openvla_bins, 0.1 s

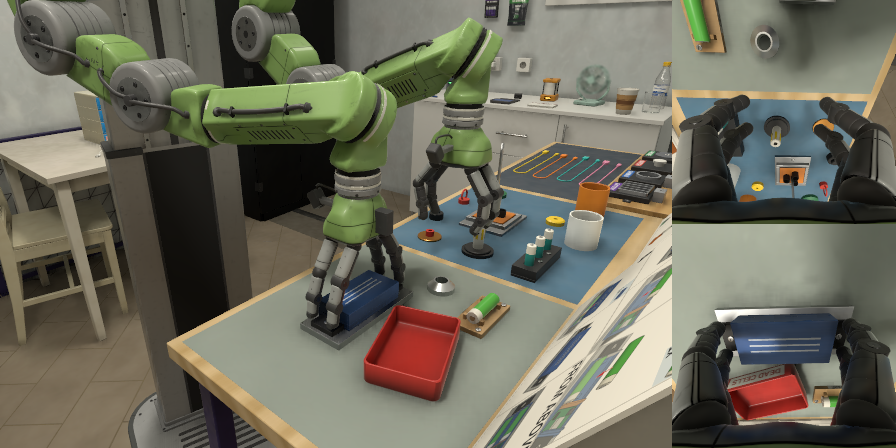R 32 95 663, 2 92 40, 67 -31 67, 126, tips 18 -74 147, 18 74 147, -18 74 147, -18 -74 147. L 194 -13 765, 2 92 40, -74 -26 62, 77, tips 18 47 146, 18 -46 147, -18 -46 147, -18 46 147. Base. Camera 386, -2 -92 -40

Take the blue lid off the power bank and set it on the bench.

128 128 128 128 128 128 233 128 133 128 128 123 128 128 123 128 128 133 128 128 128 128 128 128 128 135 128 128 128 128 128 128 128 128 128 128 128 128 128 128 128
